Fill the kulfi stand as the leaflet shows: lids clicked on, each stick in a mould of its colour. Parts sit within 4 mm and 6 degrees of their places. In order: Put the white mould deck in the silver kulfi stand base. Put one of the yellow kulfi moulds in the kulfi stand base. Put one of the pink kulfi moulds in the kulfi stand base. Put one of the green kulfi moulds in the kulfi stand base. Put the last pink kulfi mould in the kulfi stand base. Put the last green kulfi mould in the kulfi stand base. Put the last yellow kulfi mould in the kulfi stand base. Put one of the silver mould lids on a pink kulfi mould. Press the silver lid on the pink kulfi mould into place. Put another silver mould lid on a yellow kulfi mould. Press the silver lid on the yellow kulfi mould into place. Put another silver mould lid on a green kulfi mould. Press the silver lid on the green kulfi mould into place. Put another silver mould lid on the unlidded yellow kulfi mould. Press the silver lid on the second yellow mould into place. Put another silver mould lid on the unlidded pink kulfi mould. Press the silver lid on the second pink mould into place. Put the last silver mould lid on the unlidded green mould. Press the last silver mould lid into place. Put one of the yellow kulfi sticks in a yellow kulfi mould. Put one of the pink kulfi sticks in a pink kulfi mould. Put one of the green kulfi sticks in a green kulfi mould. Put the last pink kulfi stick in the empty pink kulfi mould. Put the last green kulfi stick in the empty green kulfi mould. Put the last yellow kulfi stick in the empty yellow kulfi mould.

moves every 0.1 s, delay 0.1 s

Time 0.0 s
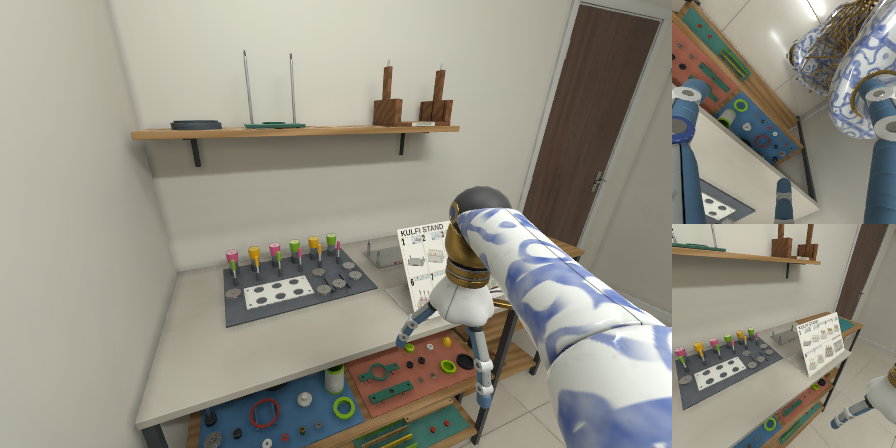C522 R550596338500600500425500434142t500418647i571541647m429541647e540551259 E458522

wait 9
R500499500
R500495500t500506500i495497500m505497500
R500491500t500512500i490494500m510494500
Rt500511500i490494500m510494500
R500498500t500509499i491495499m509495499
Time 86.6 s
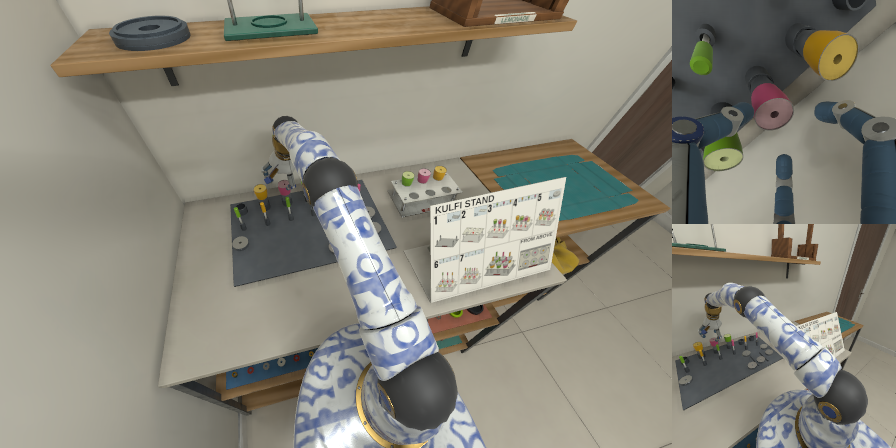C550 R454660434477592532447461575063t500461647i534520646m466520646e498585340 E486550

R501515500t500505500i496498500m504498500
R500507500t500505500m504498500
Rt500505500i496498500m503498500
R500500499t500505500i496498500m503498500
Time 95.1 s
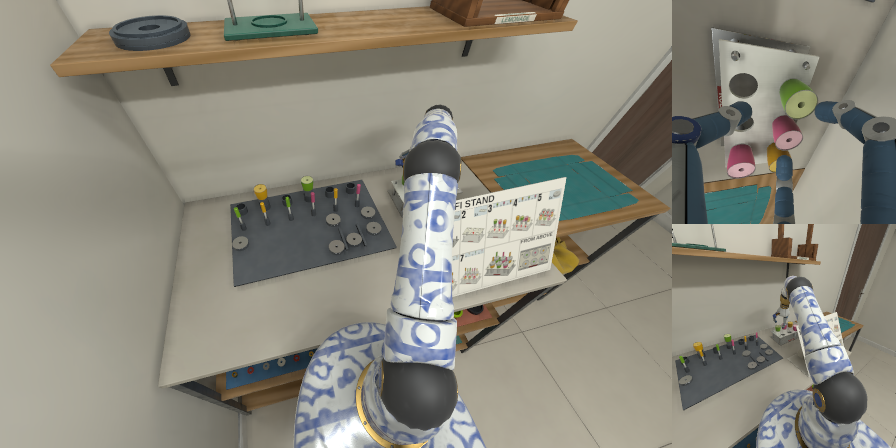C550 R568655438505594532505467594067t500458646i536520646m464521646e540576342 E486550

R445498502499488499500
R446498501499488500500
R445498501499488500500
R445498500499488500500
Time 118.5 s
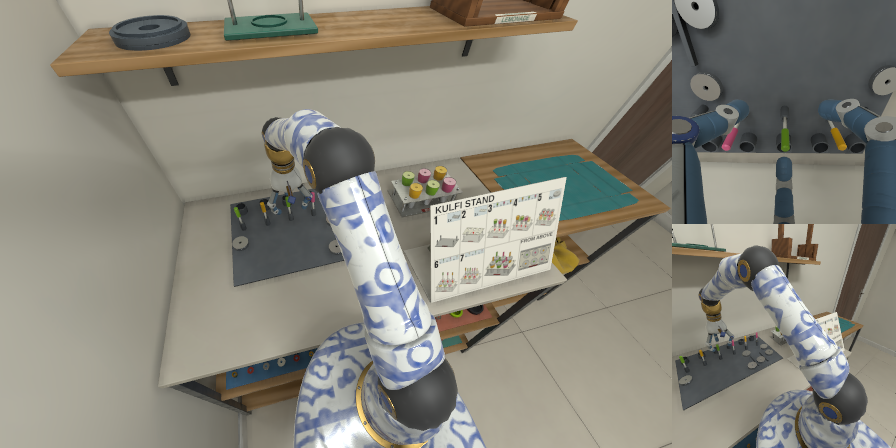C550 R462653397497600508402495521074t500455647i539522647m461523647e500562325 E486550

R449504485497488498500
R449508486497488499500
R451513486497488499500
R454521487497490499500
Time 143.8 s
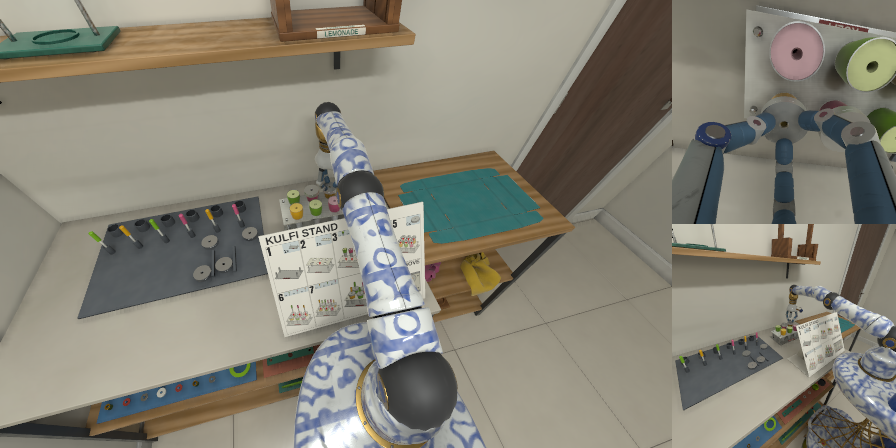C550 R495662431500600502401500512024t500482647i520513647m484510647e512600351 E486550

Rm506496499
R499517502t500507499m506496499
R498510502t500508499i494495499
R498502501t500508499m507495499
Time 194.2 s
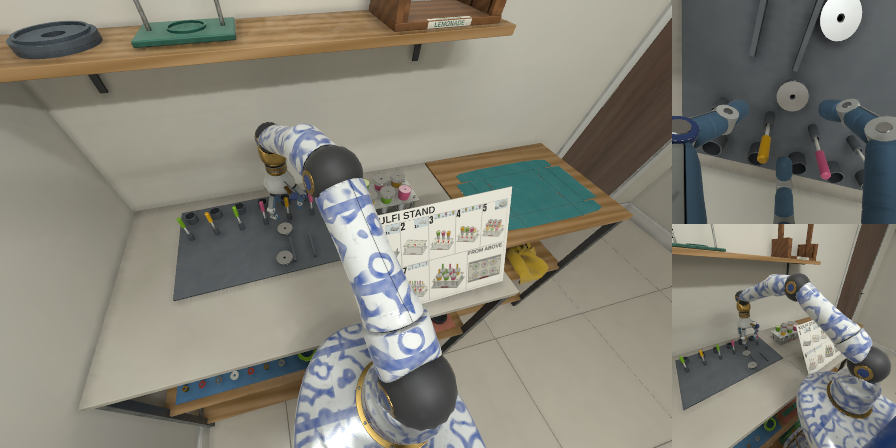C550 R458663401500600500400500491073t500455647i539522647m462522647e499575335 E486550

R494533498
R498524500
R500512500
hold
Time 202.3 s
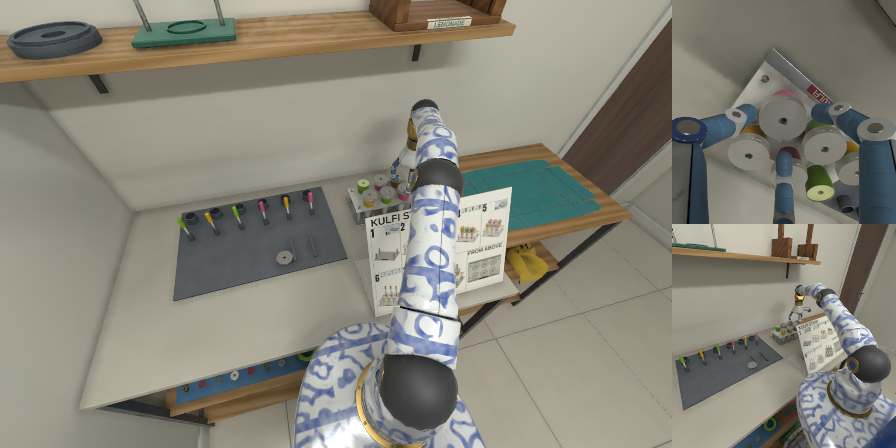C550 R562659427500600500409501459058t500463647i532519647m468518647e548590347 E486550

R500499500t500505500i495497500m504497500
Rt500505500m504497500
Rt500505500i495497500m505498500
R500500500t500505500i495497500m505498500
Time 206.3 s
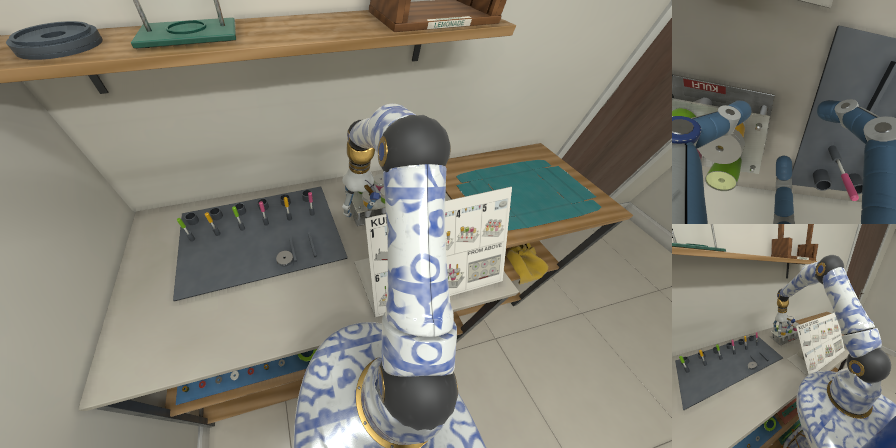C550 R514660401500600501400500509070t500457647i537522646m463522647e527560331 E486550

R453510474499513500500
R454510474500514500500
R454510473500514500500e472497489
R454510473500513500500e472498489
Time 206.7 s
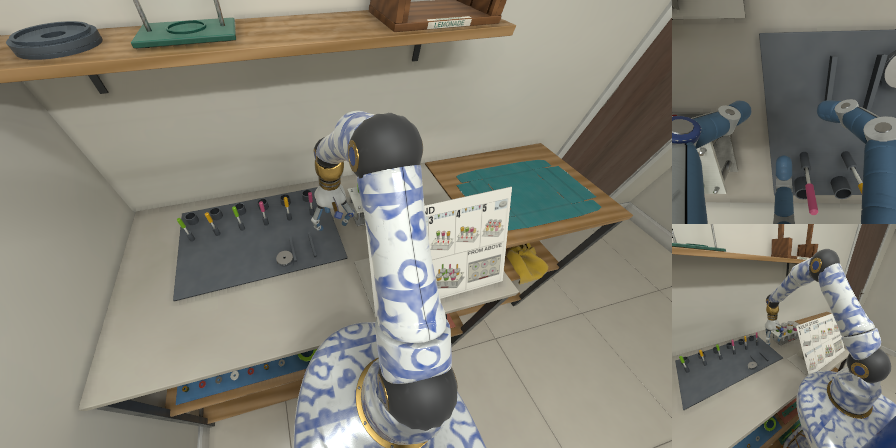C550 R494665389500600500404500529070t500457647i537522646m463522647e516557326 E486550

R454511473500513500500e473500490
R454511474500514501500e473502491
R454511474499514501500
R457511476500511500500
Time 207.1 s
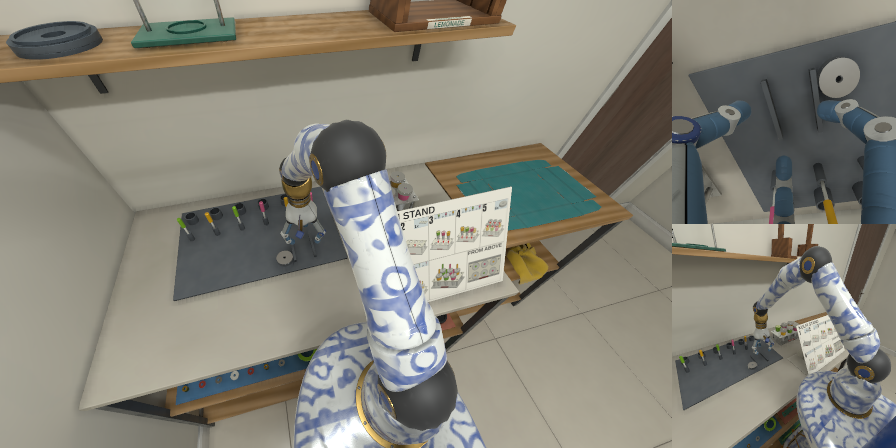C550 R474670378500600500412500548070t500457647i537522646m463522647e504557321 E486550

R462511478500509500500
R473513484
R484514491
R493509496
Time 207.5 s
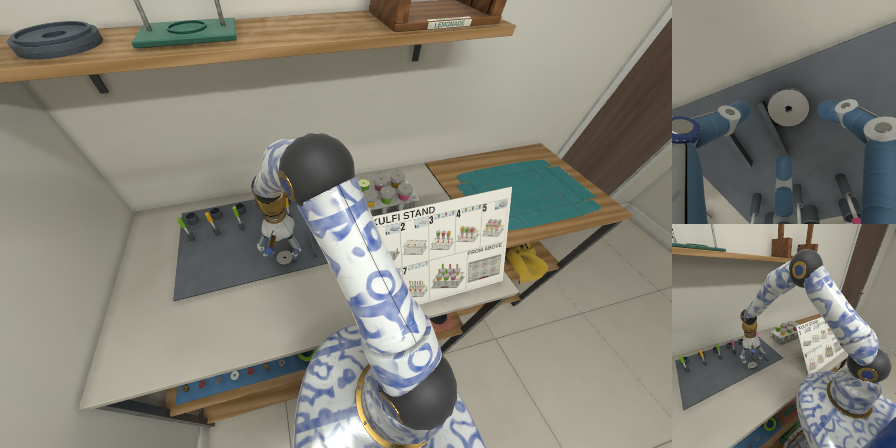C550 R460675370500600500418500557070t500457647i537522646m463522647e494559319 E486550

hold
R500500500
hold
R500502500500501500500
R500509500
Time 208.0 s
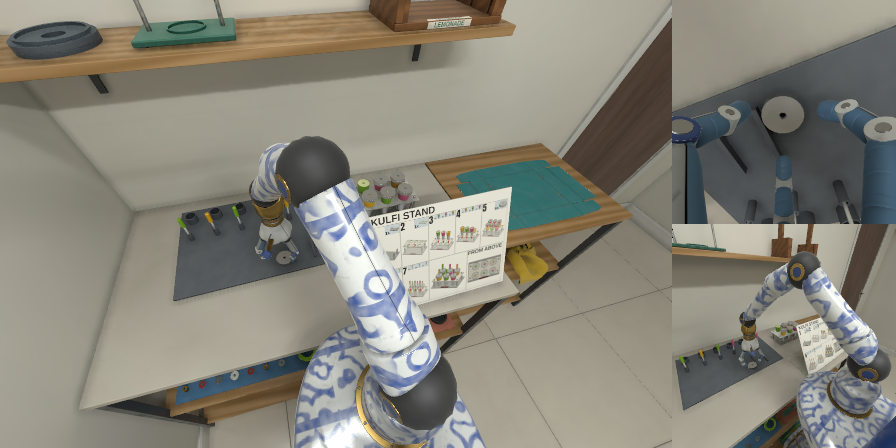C550 R458677369500600500418500557070t500457647i537522646m463522647e493560319 E486550

R500517500
R500518500
R500515500
R501512500
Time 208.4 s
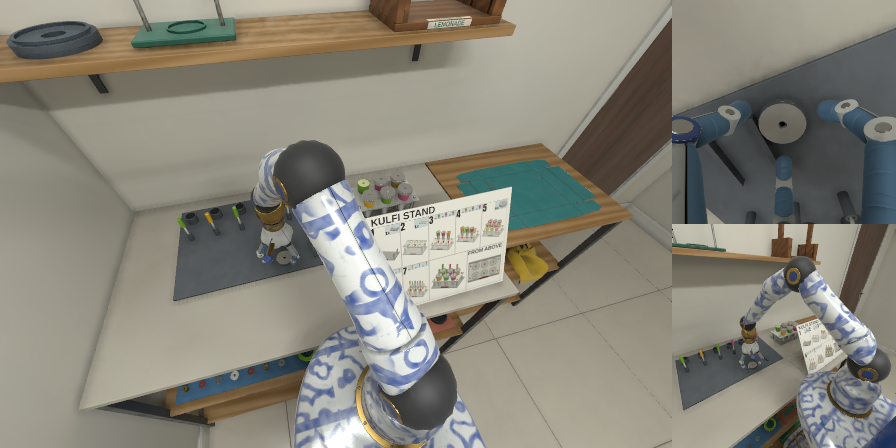C550 R458683369500600500418500558070t500457647i537522646m463522647e491564321 E486550

R501509500
R500505500
R500503499
R500501497
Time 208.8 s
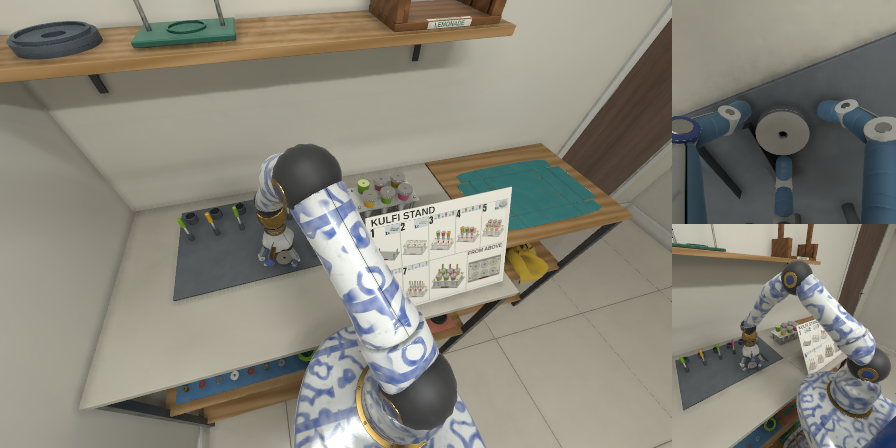C550 R458687369500600500418500558070t500457647i537522646m463522647e490566323 E486550

R500500496
hold
R500500499
hold
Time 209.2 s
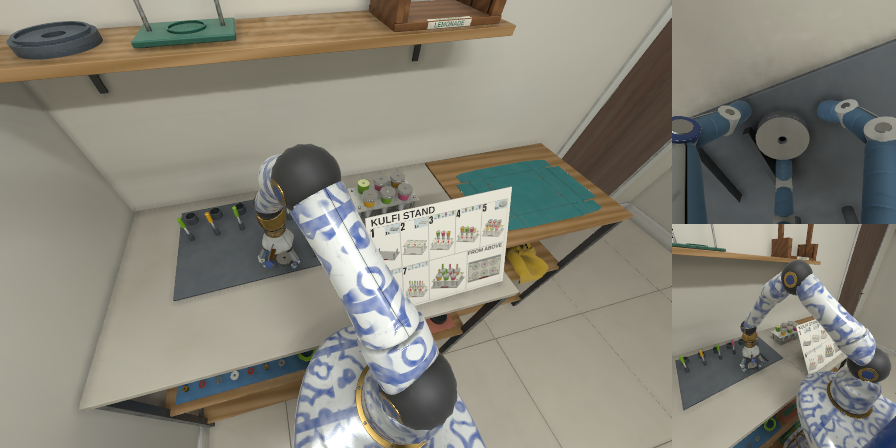C550 R458687368500600500418500558070t500457647i537522646m463522647e490566322 E486550

hold
Rt500503500i498499500m502499500
Rt500505500i496498500m504497500
Rt500505500m504497500
Rt500505500i496497500m505497500
Rt500505500i496497500m505498500
Rt500505500i496497500m505498500
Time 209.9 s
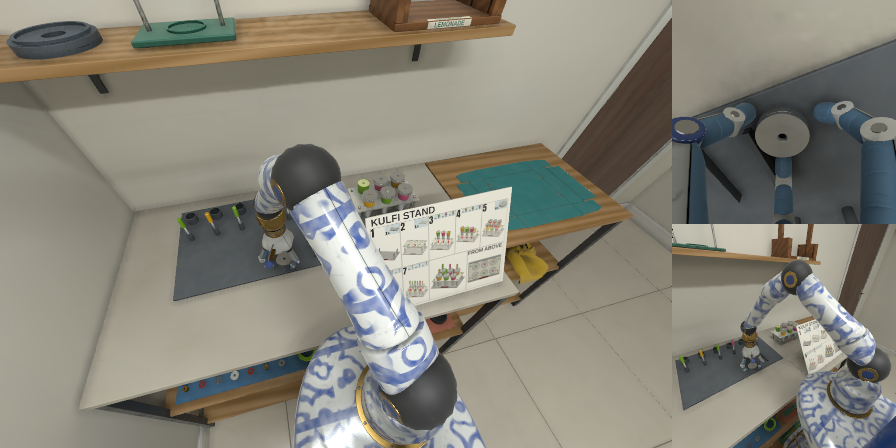C550 R458687368500600500418500558061t500462647i534520647m466519647e490566322 E486550

Rt500505500i496498500m505497500
Rt500505500i496498500m505497500
Rt500500499i496498500m500499500
Rt500499500i496498500
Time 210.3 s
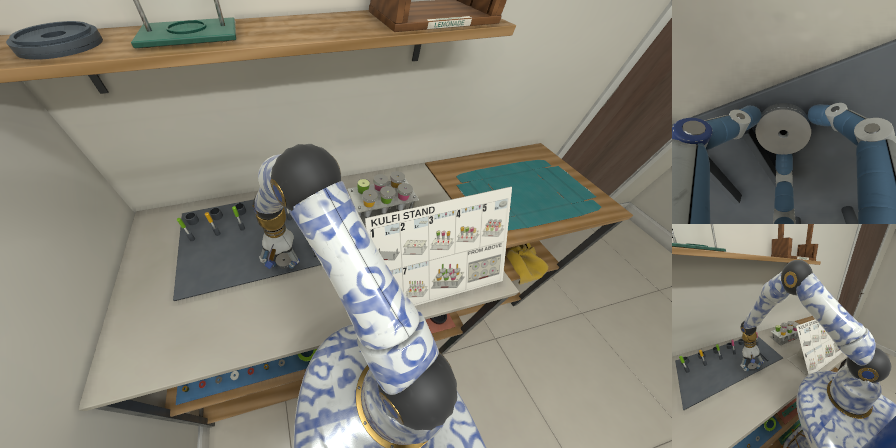C550 R458687368500600500418500558051t500468647i529517647m471517647e490566322 E486550

Rt500503499i498499499m504497498
Rt500508498i495497498m509495497
R500497500t500511497i491495497m513493496
R501487502500499500500t500511497i490494496m513493496
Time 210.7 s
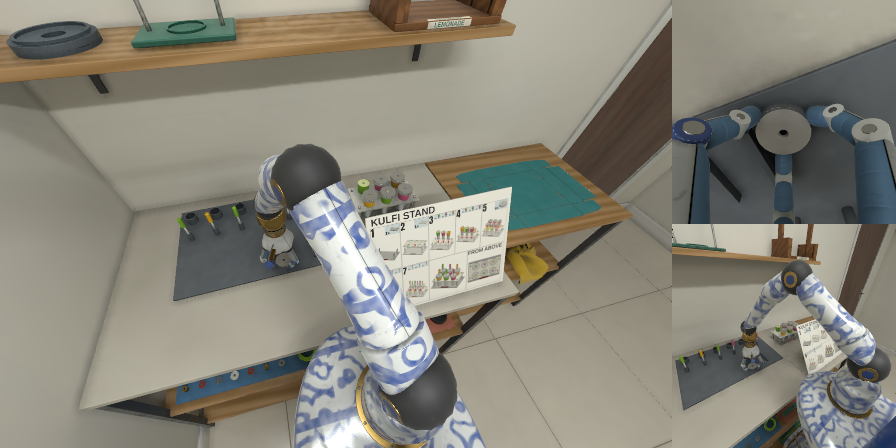C550 R458687368500600500418500558049t500468646i528516646m471517646e490566322 E486550

R504476506501499500500m512492496
R512472517502498500500t500509497i489494496
R520473528502498500500
R526475536502498500500
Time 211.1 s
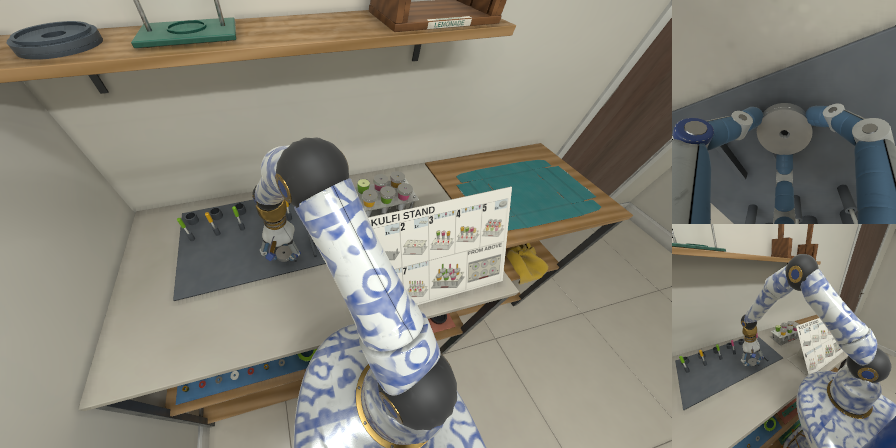C550 R460679372500600502417499556047t500469646i528516646m472517646e494561321 E486550

R528476539503497500500
R528477539503497500500
R527478538503497500500
R528478539504497500500
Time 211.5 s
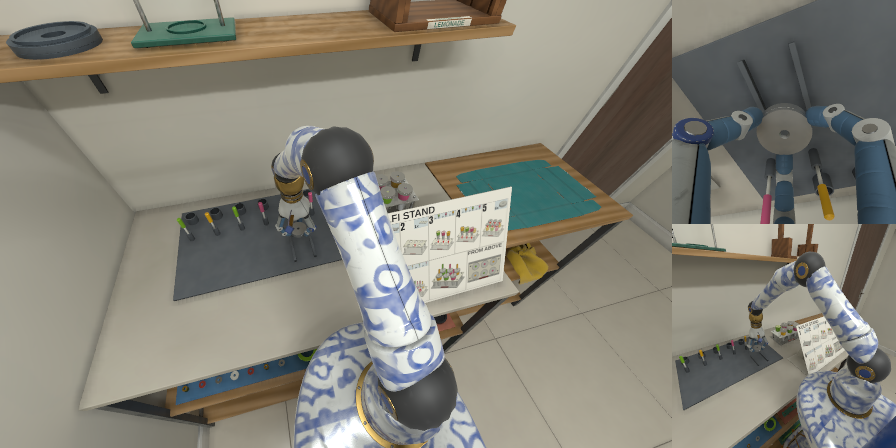C550 R472668388500600505415497553047t500469646i528516646m472517646e502560324 E486550

R528477539504497500500
R528477540503497500500
R527478539503498500500
R527478539504498500500
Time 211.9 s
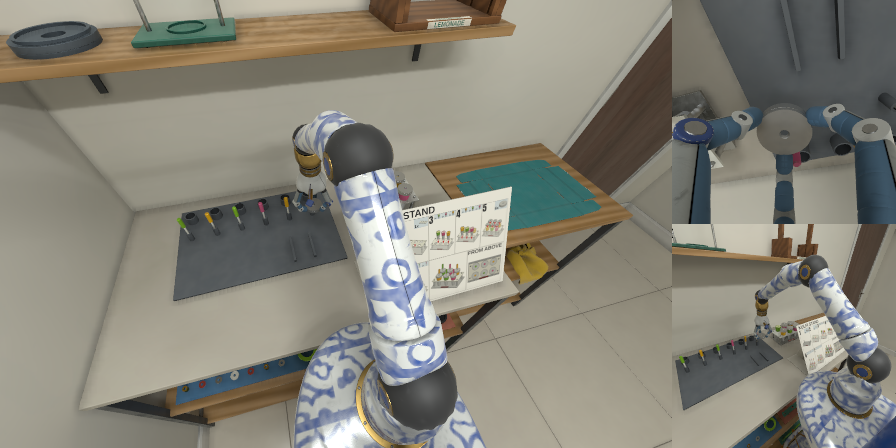C550 R484658405499600510413495548047t500469646i528516646m472517646e509562329 E486550

R527477539504497500500
R526479536503497500500
R523481533503498500500
R518486526
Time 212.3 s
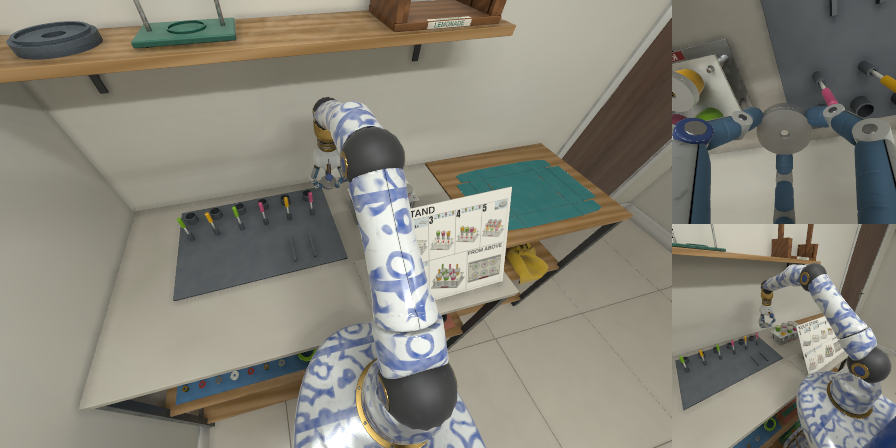C550 R496649421499599514411492545047t500469646i528516646m472517646e515568335 E486550

R512490518
R506495510
R502498503
hold
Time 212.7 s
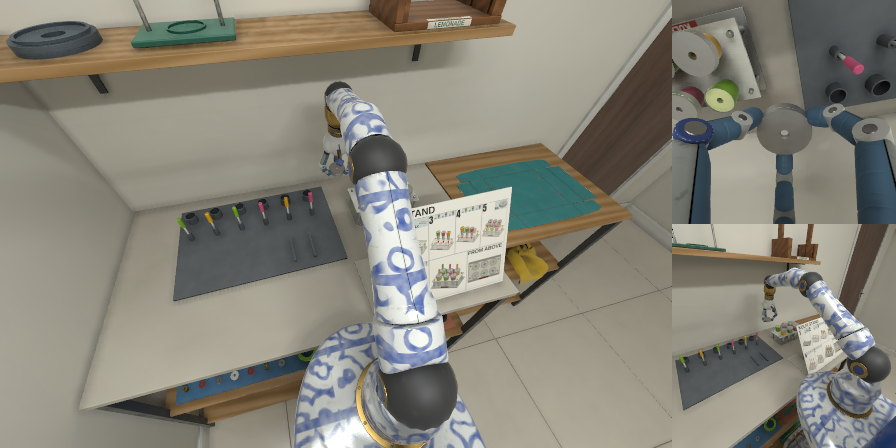C550 R502644430498599515411492544047t500469646i528516646m472517646e517574340 E486550

hold
R500500500 B500499500
B500492500
B500479500
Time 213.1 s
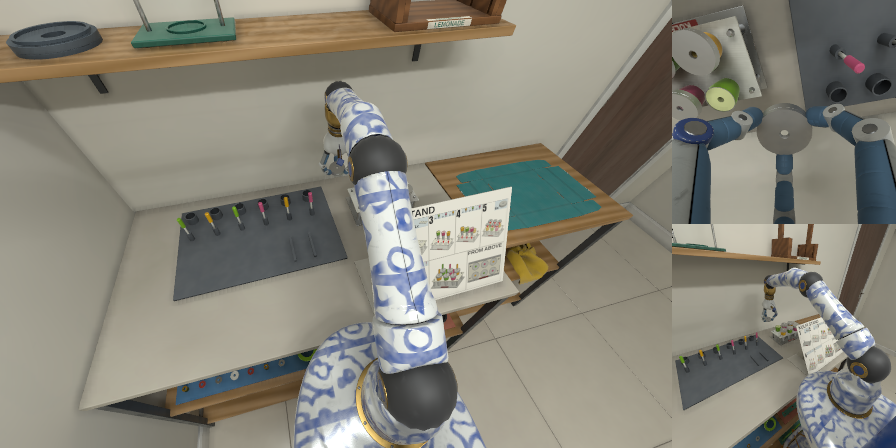C550 R502644430499599516411492544047t500469646i528516646m472517646e517574340 E486550

B500466500
B499458500
B499457500
B499463500
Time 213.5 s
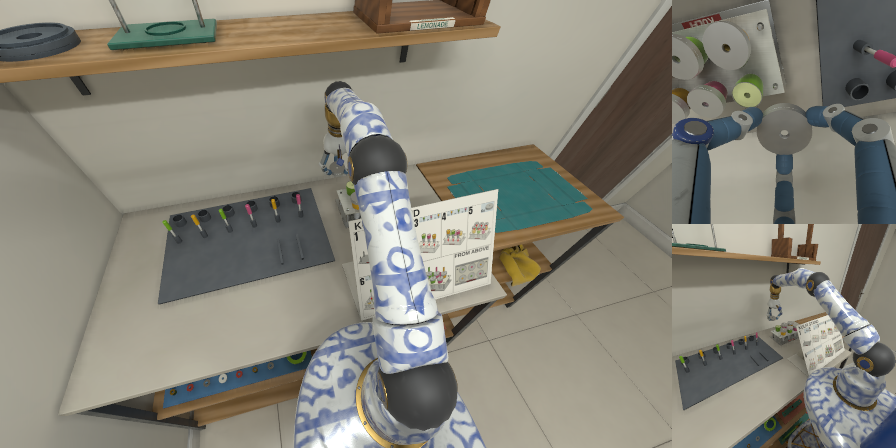C550 R502644430499599516411492544047t500469646i528516646m472517646e517574340 E486550

B500474500
B500488500
hold
hold
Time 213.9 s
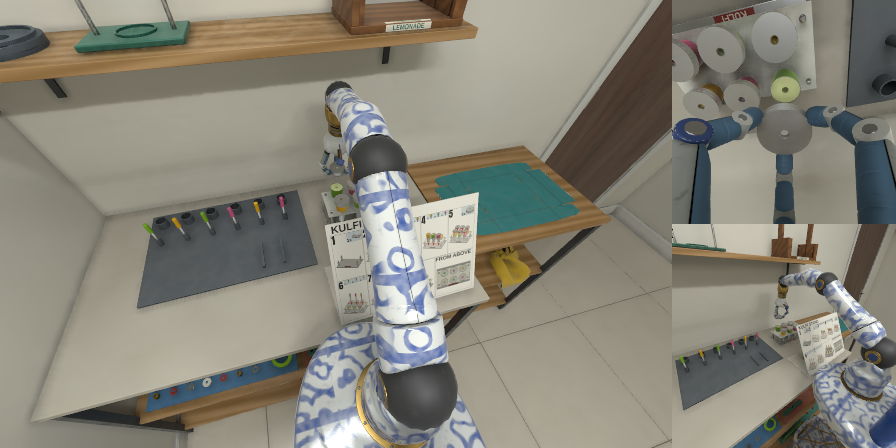C550 R502644430498599516411491544047t500469646i528516646m472517646e517574340 E486550

hold
hold
hold
hold
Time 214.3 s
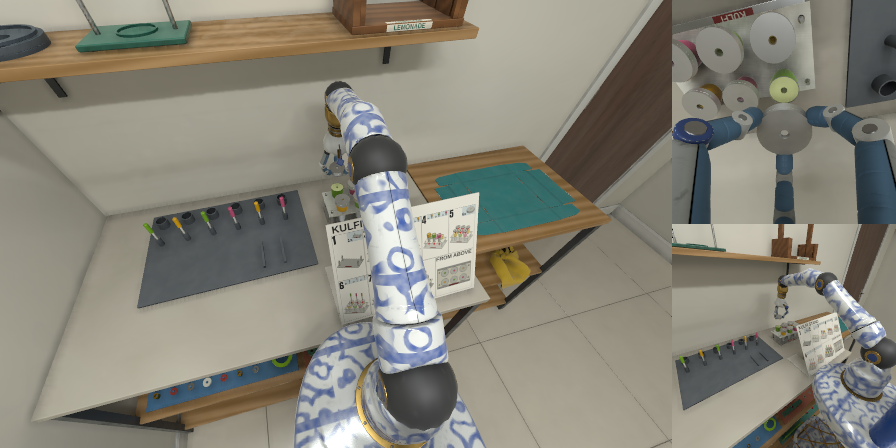C550 R502644430499599516411492544047t500469646i528516646m472517646e517574340 E486550

R500510497499500499500
R500521496498500499500
R500528497
R500530499
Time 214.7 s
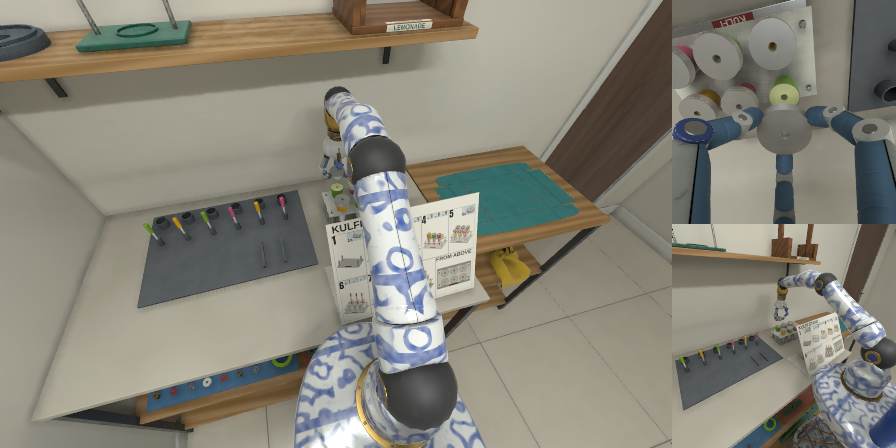C550 R502648429499599514411493544047t500469646i528516646m472517646e517575341 E486550

R500527499
R500521500
R500514500
R500509500
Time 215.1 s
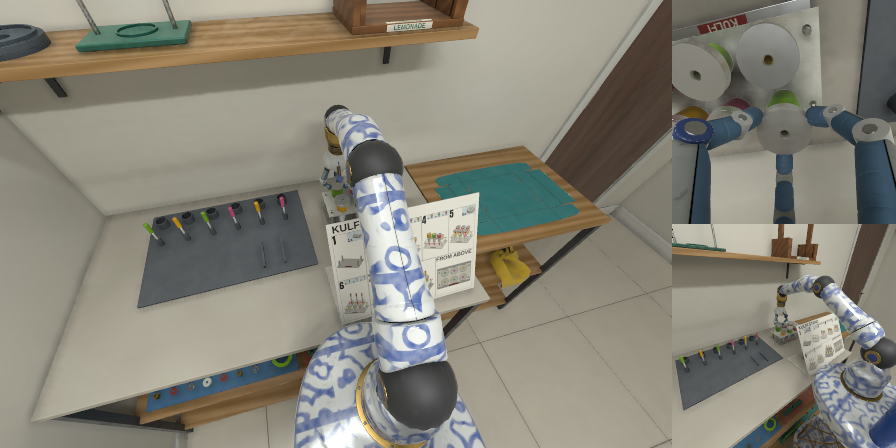C550 R502660428499599514411493544047t500469646i528516646m472517646e517577342 E486550

R500504503499500499500
R500501506498500499500i489495496m511491496
R500502507495500500500
R500502505492500500500
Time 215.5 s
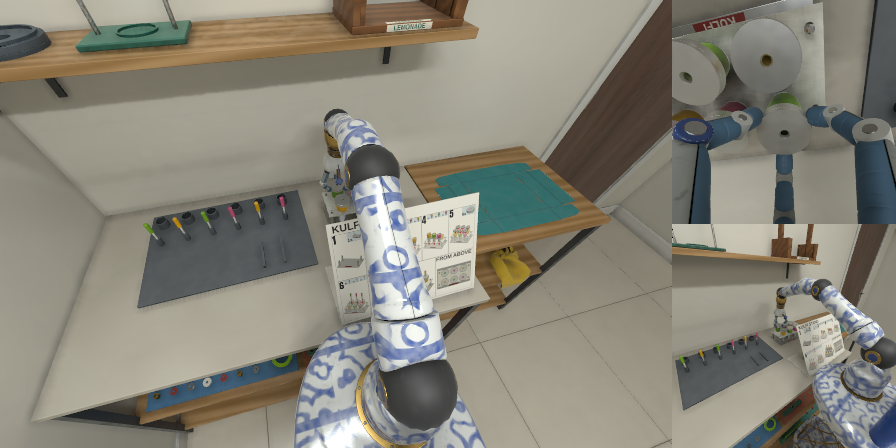C550 R502662430500599512411495544047t500469646i527516646m472517646e516581344 E486550

R499503505491500499500
R499504502492500499500
R500504498495500500500
R501502497
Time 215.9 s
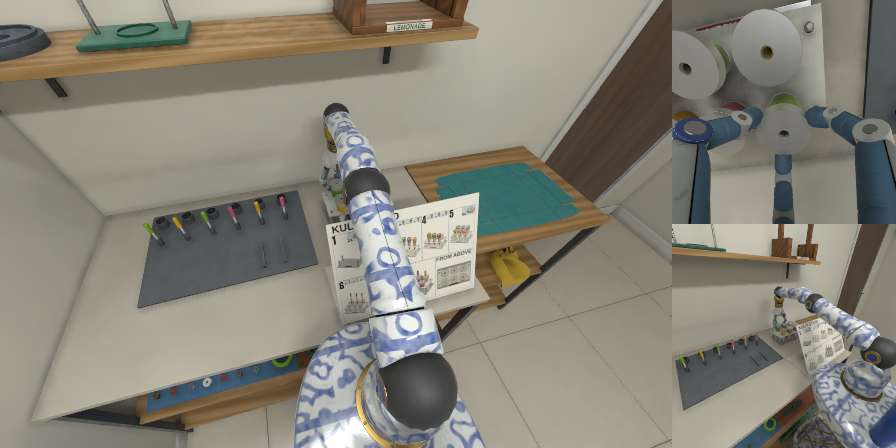C550 R502664431501600500411501545047t500469646i527516646m471516646e515601351 E486550

Rm512493496
R500500499
hold
hold
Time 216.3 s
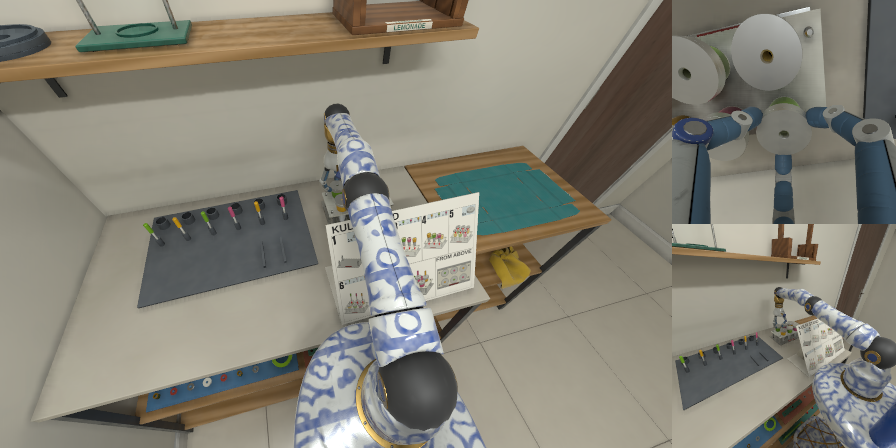C550 R502664430501600499411501545047t500469646i527516646m471516646e516601351 E486550

R500500500t500507498i493496498m509495498
R500501500t500502499i497498499m503498499
Rt500499500i501500500m499500500
R500499500t500499500i501501500m499500500
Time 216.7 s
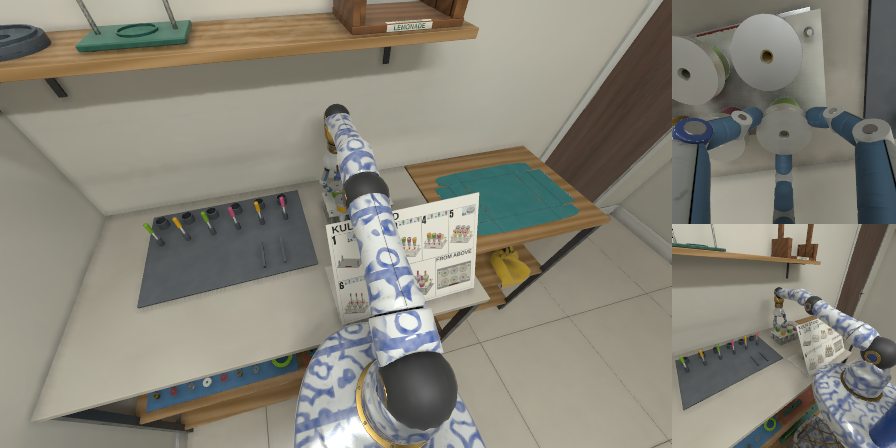C550 R502665430501600499411501545048t500469646i527516646m471516647e515601351 E486550

R500497500t500498500i502501500m499501500
R500495500t500498500i502501500m498501500
R499489500t500497500i502501500
R498485501501500501500
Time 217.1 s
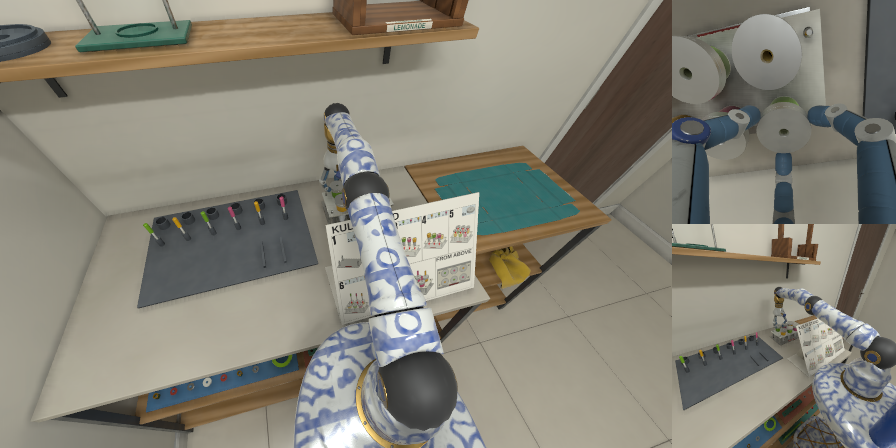C550 R502663430501600499411501545053t500466646i529517646m469517647e515601351 E486550

R499490501t500498500i502501500
R500496500
Ri501501501
Rm500501500
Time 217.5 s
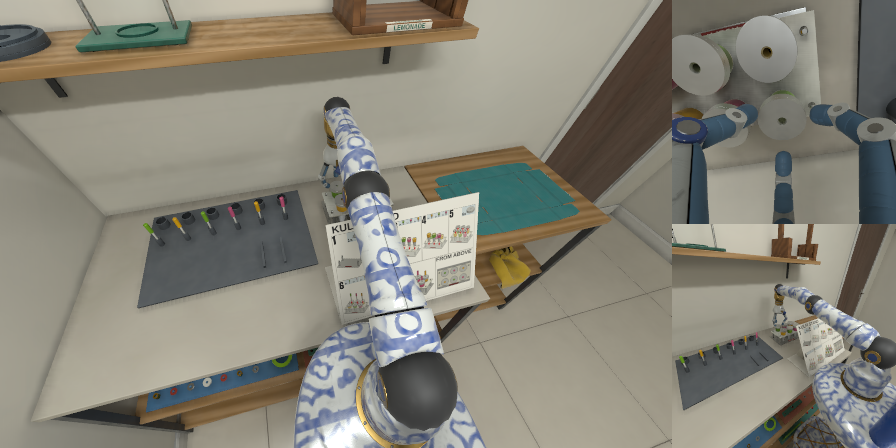C550 R501659430500600500411500545057t500463646i531518646m468518647e515600351 E486550

Rt500502500i499499500m503499499
R501499500t500505500i496497500m505498500
Ri496497500
Rt500504500i496498500m504498500
R500500499t500504500i496498500m504497500
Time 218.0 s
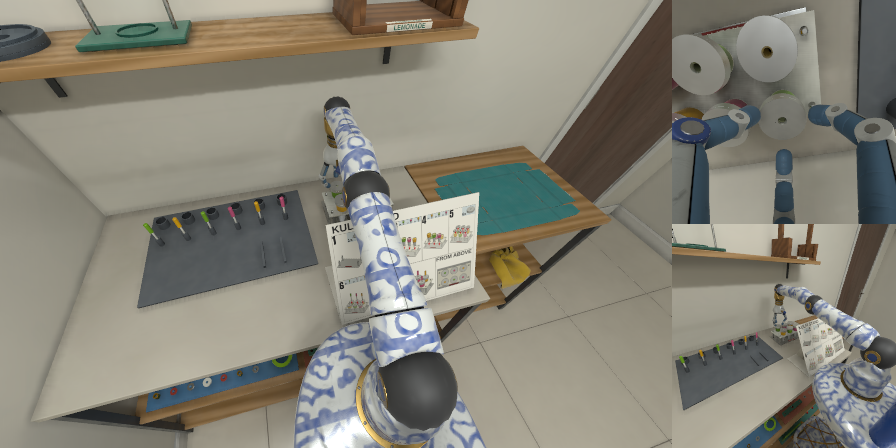C550 R502659430500600500411500545050t500467646i529517647m472517647e516600351 E486550

R500501499t500504500i496498500m504497500
R500501500t500504500i496497500m504497500
R500501500t500504500i496497500m504498500
R500502500t500504500i496497500m505498500
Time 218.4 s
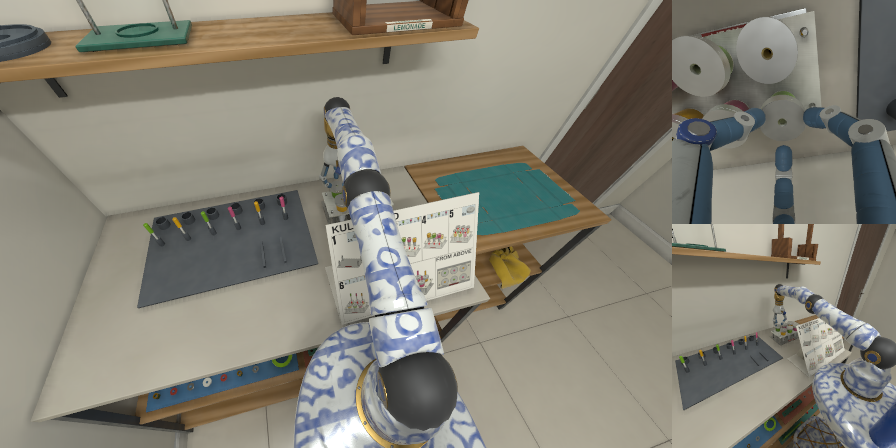C550 R502659430500600500411500545040t500472646i525514647m476514647e516599350 E486550

R500502500t500504500i496498500m505498500
R500503500t500504500i496498500m504497500
R500505500t500504500i495498500m504497500
R500507500t500504500i496498500m504497500
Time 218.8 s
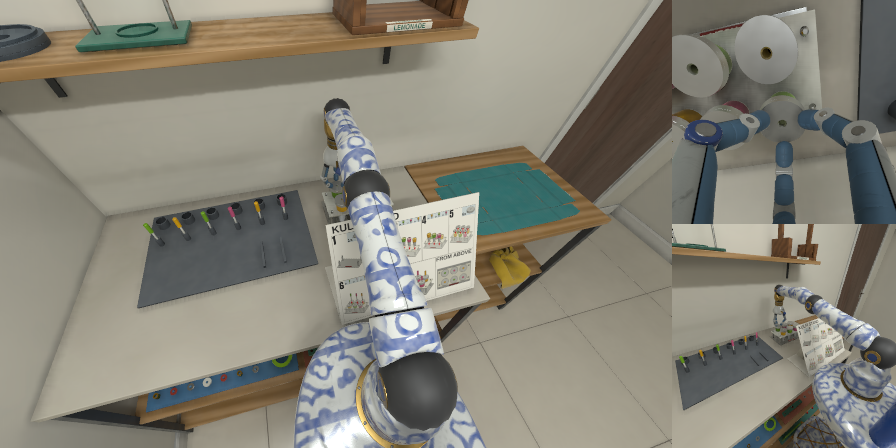C550 R502661430500600500411500545030t500477646i520511647m481511647e516599350 E486550

R500510500t500504500i496498500m505498500
R501514500t500504500i495498500m505498500
R501518500t500504500m504498500
R501521501t500505500m505497500
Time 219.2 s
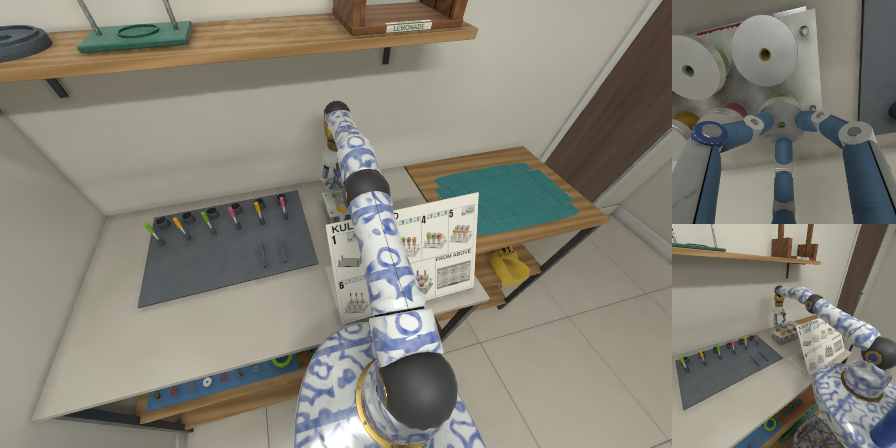C550 R501662431500600501411499545023t500480647i518510647m484509647e516599351 E486550

R500522501t500505500i495497500
R500521501t500505500
R500516501t500506499m506496499
R500509501t500507499i494496499
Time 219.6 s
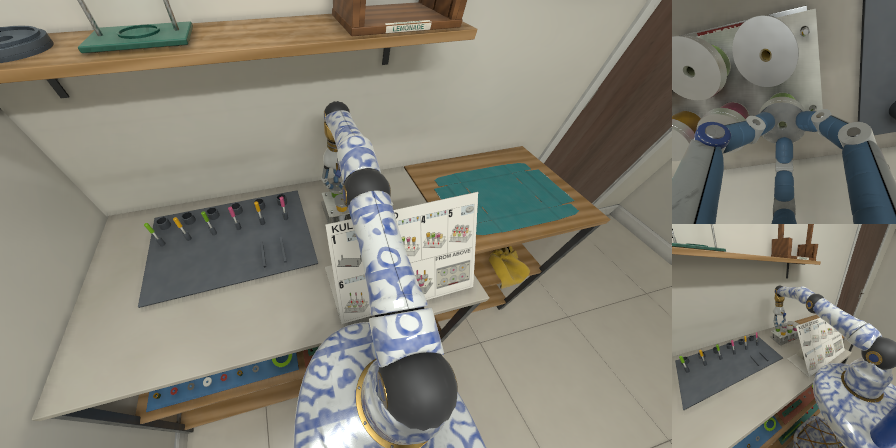C550 R501662431500600501411499545023t500481647i518511647m484509648e515598352 E486550

R500502501t500507499m507496499
R501495500t500505500i494498499
R501493499t500505500i495498500m506497499
Rt500505500i496498500m505497499
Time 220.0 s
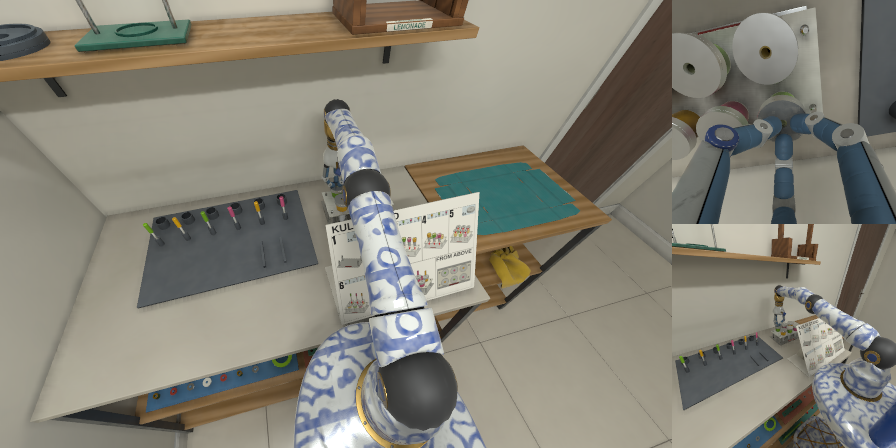C550 R501661430500600500411500545009t500489646i513507646m490506647e516599350 E486550

Rt500505500i496498500m505497500
Ri495497500
R499498500t500496500i500499500m498501500
R495490498501500500500t500490499i506503500m492504499
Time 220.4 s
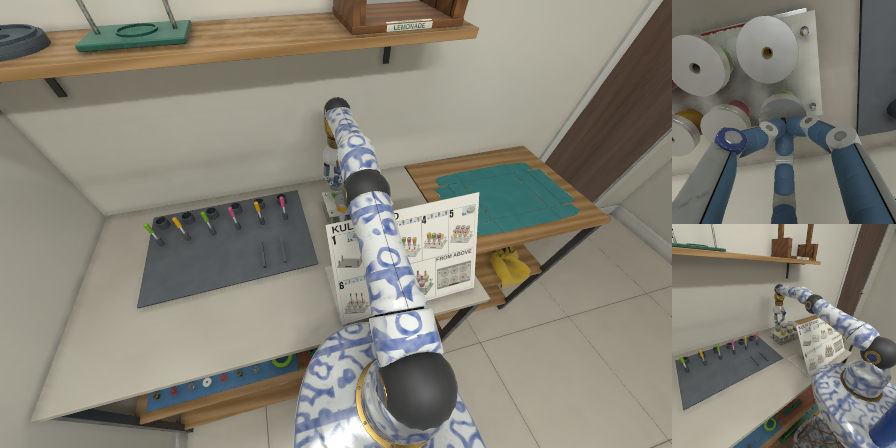C550 R502660430500600500411500545001t500493647i509505647m493505648e516599350 E486550

R489483496t500485499i511506499m488507499
R475485491502500501500t500484500i513508500m486508500
R461493487503500501500t500489500
R453498484504499501500m494503500
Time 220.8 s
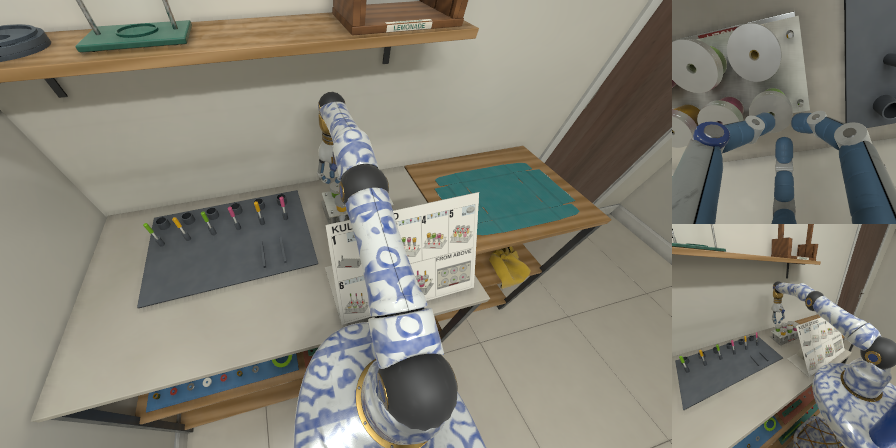C550 R496655429499600501411499545024t500479647i517509646m483510647e513592348 E486550

R451501484504499502500
R452502484503499502500
R451502484503499502500
R451502484503499502500
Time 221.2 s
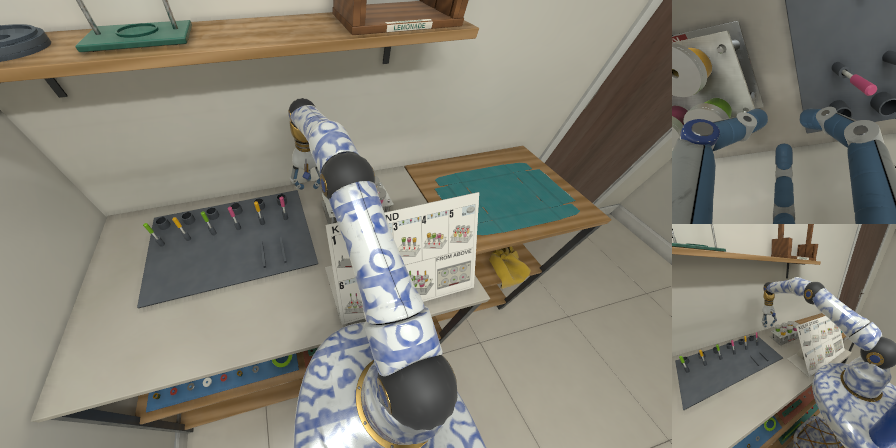C550 R475655422497600507410495543036t500474647i522513647m478513647e504583342 E486550

R451502484504500502500
R451503484504500502500
R451503483503499502500
R455502485503499502500
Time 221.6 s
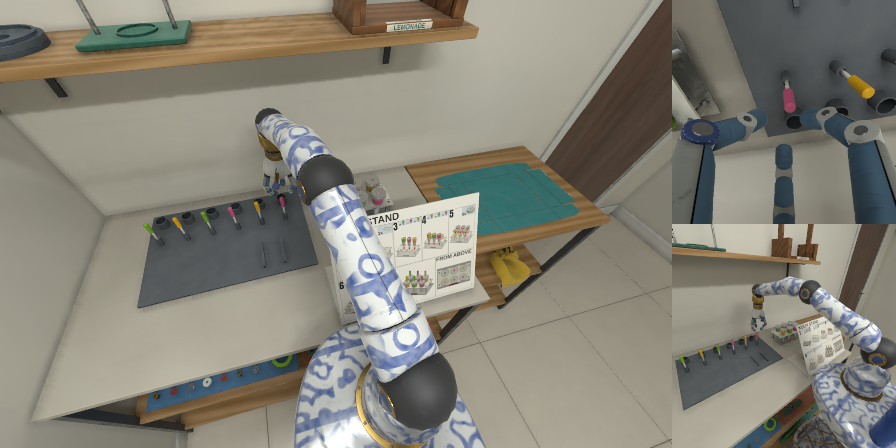C550 R454656415495599512410490542036t500474647i523513647m477513647e495581337 E486550

R461502487503499501500
R469501490502500501500
R478501493
R489500497
